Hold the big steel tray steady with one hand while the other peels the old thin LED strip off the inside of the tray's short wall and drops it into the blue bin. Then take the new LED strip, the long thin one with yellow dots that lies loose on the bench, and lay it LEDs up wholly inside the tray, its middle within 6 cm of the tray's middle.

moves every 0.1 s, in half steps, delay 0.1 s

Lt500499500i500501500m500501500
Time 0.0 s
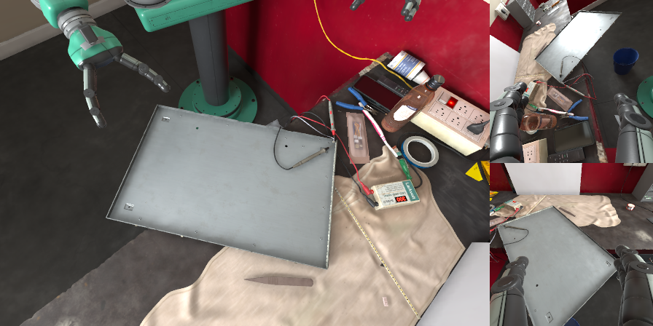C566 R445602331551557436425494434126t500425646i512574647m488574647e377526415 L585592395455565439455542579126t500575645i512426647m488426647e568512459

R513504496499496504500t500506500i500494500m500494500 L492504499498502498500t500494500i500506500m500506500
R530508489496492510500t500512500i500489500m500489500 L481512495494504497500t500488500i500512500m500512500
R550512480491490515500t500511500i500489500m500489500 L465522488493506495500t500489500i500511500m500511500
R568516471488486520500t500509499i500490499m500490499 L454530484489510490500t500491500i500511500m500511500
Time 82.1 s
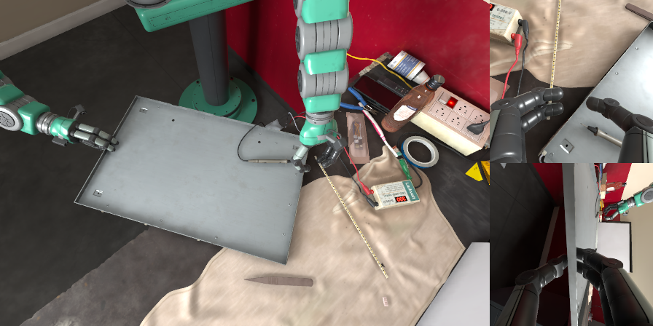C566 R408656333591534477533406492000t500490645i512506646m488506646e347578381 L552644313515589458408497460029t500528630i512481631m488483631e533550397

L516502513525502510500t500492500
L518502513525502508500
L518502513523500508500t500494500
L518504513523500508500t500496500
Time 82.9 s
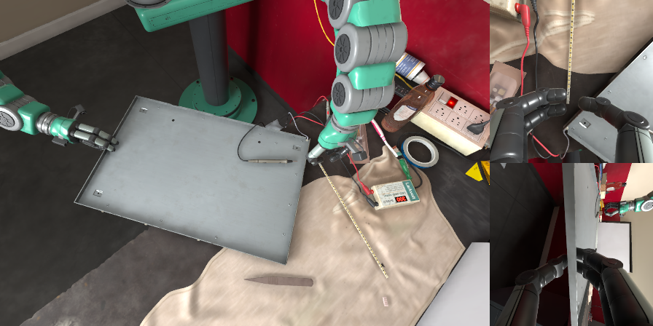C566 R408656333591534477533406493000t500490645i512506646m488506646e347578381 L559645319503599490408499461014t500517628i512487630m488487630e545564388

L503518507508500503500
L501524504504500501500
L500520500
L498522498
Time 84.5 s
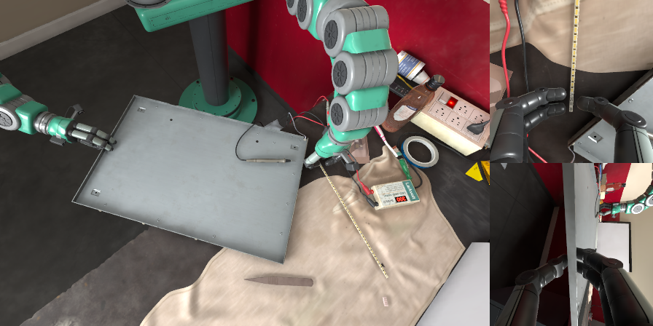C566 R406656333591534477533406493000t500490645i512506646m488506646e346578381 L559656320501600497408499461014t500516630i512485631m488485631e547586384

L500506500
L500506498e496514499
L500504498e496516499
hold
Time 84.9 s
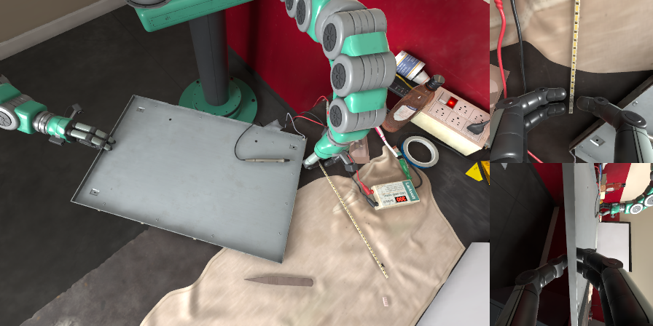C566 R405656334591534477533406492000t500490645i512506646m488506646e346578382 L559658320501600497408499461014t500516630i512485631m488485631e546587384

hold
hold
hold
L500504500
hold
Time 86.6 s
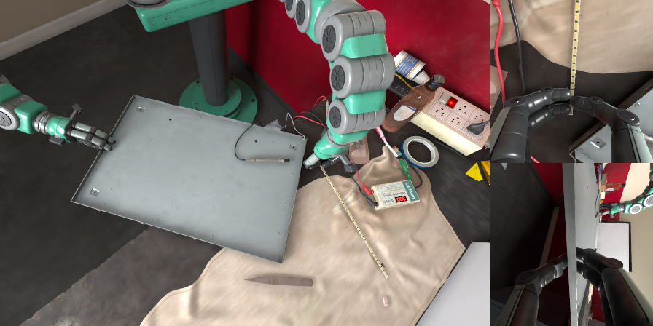C566 R405656334591534477533406493000t500490645i512507646m488506646e346578382 L559658321501600497408500461000t500509630i512492631m488492631e546588384

Lt500498498i500502498m500502499
Lt500496496i500503497m500503497
Lm500503498
Lt500495497i500504498m500504498
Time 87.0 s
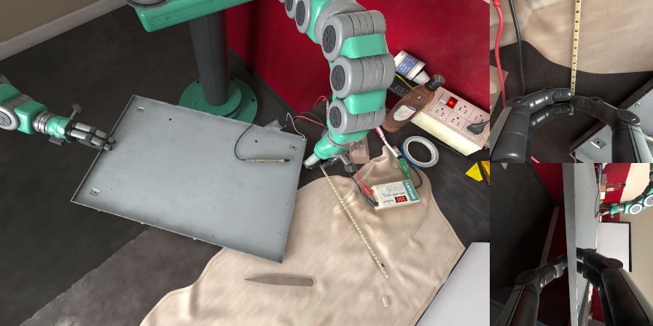C566 R405656334591534477533406493000t500490645i512507646m488506646e346578382 L559658321501600497408500461000t500510630i512493631m488493630e546588384

hold
hold
L500504500
hold
L500504500
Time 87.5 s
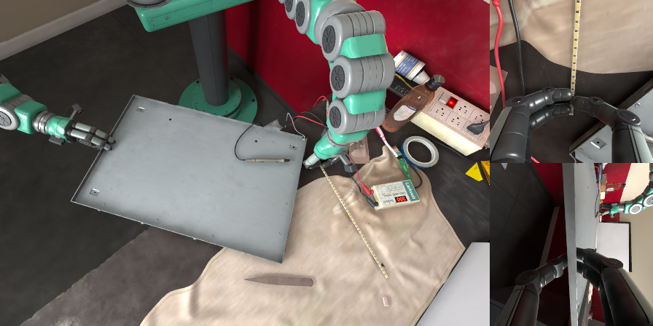C566 R405656334591534477533406493000t500490645i512507646m488506646e346578382 L559658320501600497408499461000t500510629i512493631m488493630e546589384

hold
hold
hold
L500498500
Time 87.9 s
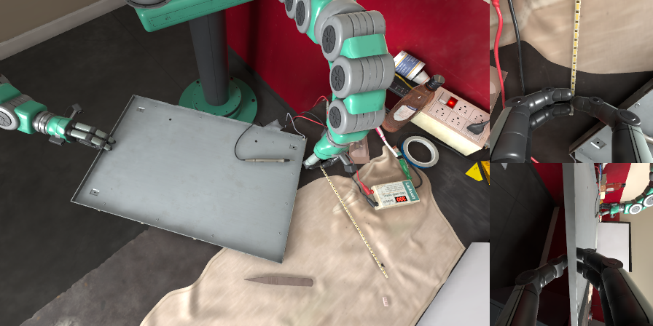C566 R405656334591534477533406493000t500490645i512507646m488506646e346578382 L559658320501600497408499461000t500510629i512493631m488493630e546588384

L500496500
L500490498498500500500e500468502
L500484498496500499500e497436506
L500474502496500499500
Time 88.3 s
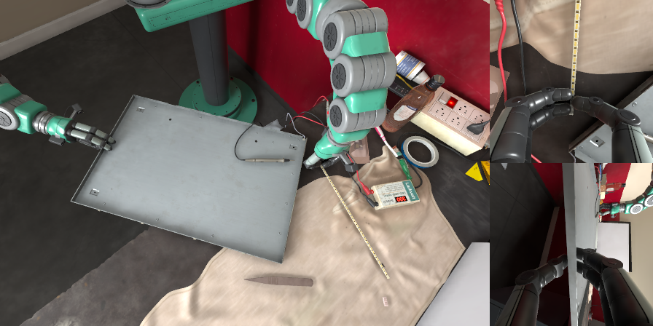C566 R405656334591534477533406493000t500490645i512507646m488506646e346578382 L559657320501600496408499461000t500510630i512493631m488493630e546585384

L500464502494500497500
L500466502496500497500
L498468500496500497500
L500484502
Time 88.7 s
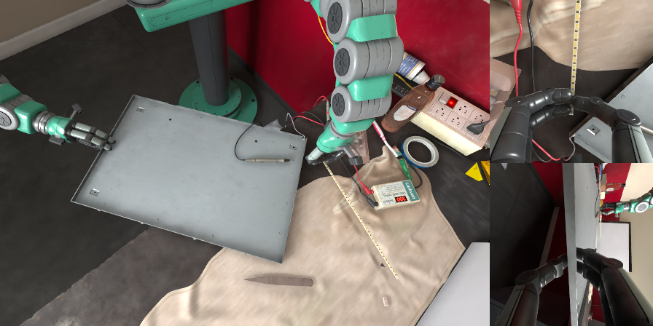C566 R405656334591534477533406493000t500490645i512507646m488506646e346578382 L559650320502600493408499461000t500510630i512493631m488493630e545571386

hold
hold
hold
R507500497 L481496505
R515500492 L458492511500498500500
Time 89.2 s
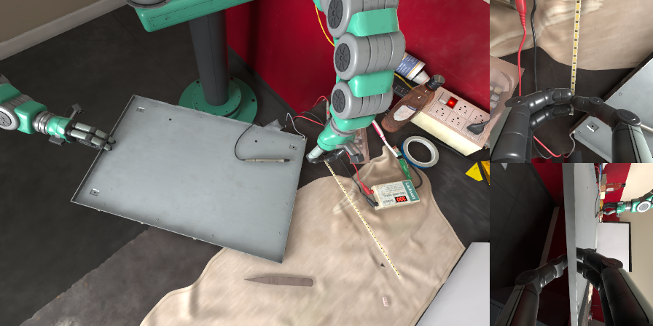C566 R405656334591534477533406493000t500490645i512507646m488506646e346578382 L559649321503600493408500461000t500510630i512493631m488493630e545568387

R522500489 L437484514
R526500490500498500500 L426486520500498500500
R526500490 L420482519500498500500
R526500490 L419482521502496500500
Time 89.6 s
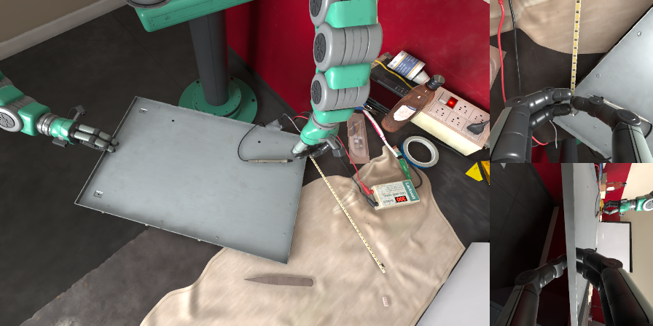C566 R409656332591534477533406493000t500490645i512506646m488506646e348578380 L547646324503600492408500460000t500510630i512493631m488493630e536558389

R526500490 L417486521
R526500492502498500500 L418486519500496502500
R526500492 L417494523
R528500490 L415494520502496500500
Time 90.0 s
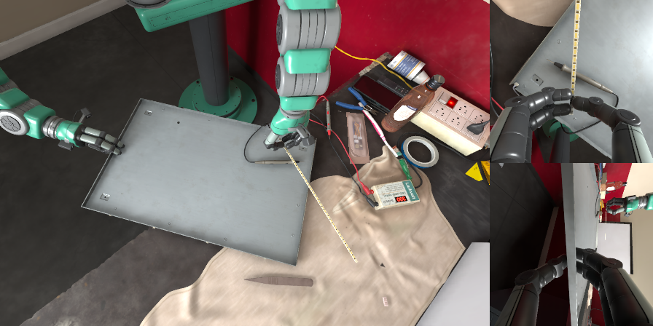C566 R413656330591534478533406493000t500490645i512506646m488506646e351578378 L529643328503600492409499458000t500510630i512493631m488493630e524550393

R528500490 L418496519502496500500
R528500492500498500500 L417500521502496502500
R526500492 L417504521502496502500
R526500490 L417508521502496500500
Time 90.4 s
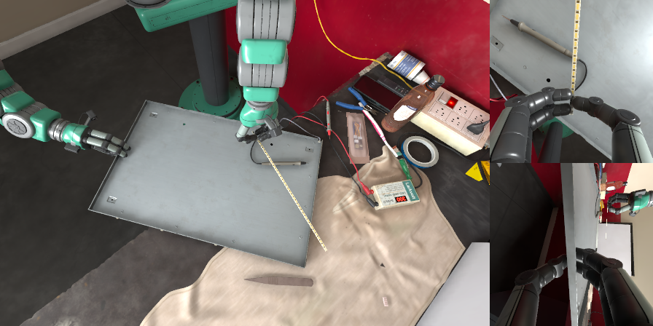C566 R418656328592534479533406493000t500490645i512506646m488506646e354578375 L511643333503600493411499455000t500510630i512493631m488493630e512546395

R528500490 L419512521502496500500
R528502490 L417514521502496502500
R528502490500498500500 L419514521502496502500
R528502492 L419514521502496500500
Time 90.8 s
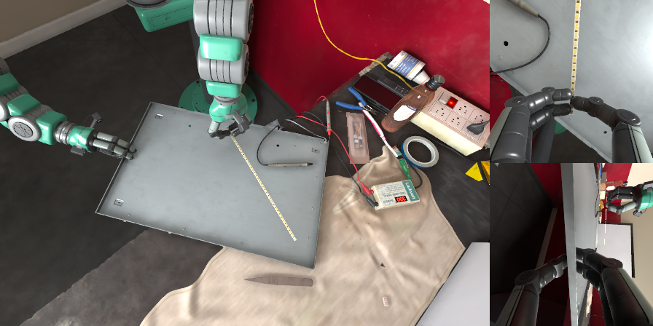C566 R422656326592534479533406493000t500490645i512506646m488506646e358578373 L493645338502600494412499452000t500510630i512493631m488493630e500546398

R528502492 L432516519502496500500
R524502492 L447518513502498502500
R517502495 L468522507504498503500
L487524504
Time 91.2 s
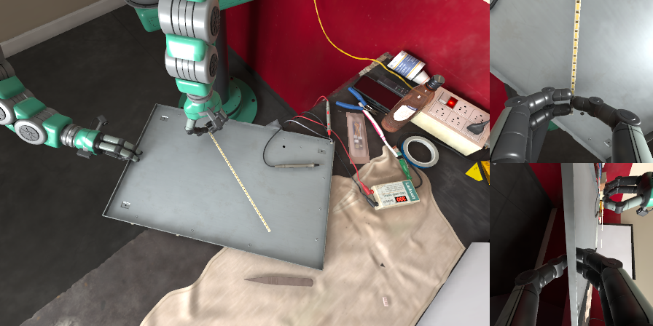C566 R427656325592534480533406493000t500490645i512506646m488506646e361578371 L478648342502600495413499450000t500510630i512493631m488493630e489548399

L498518502
hold
hold
hold
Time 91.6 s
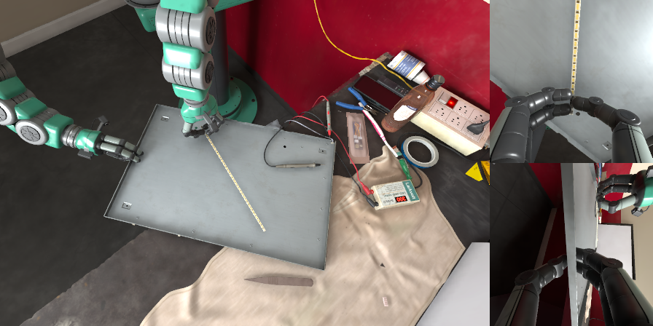C566 R427656324592534480533406493000t500490645i512506646m488506646e361578371 L476652342502600496414499449000t500510630i512493631m488493630e489551398

R510502500 L500502500
R514502498 L500506500
R517502497 L500508500
R516502499 L500508500
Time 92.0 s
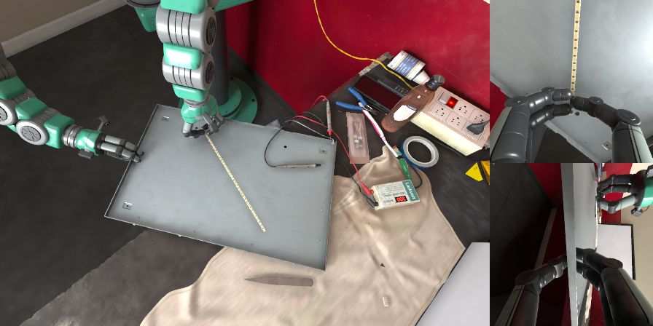C566 R428656324592534480533406493000t500490645i512506646m488506646e362578371 L476652342501600496414499450000t500510630i512493631m488493630e489551398

R512502500 L500508500
R506500501 L500508498
R502500500 L500508498
R502500500 L500508500500502500500
